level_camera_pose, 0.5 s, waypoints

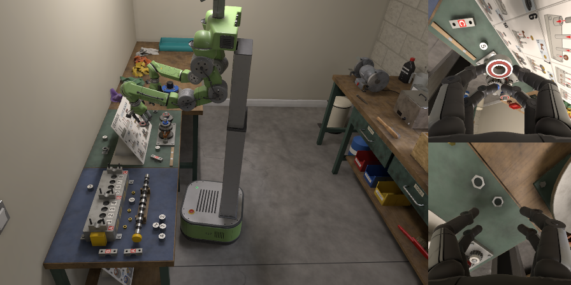R -362 1121 2043, 0 100 0, 60 -1 80, 71, tips 19 -43 146, 18 43 147, -18 43 147, -18 -42 147. L -359 1016 1603, 20 94 28, -82 0 57, 41, tips 19 28 146, 18 -29 146, -18 -10 141, -18 10 141. Base. Camera 2023, 3 58 81, 100 -5 0
R410780761500600500560499580071t500500500i500500500m500500500r500500500 L410754651520594528418500557041t500500500i500500500m500500500r500500500 B500500500

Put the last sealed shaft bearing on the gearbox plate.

R410780761500600500560500580070i500499500 L434754682506594534401500517027t500486496i500520494
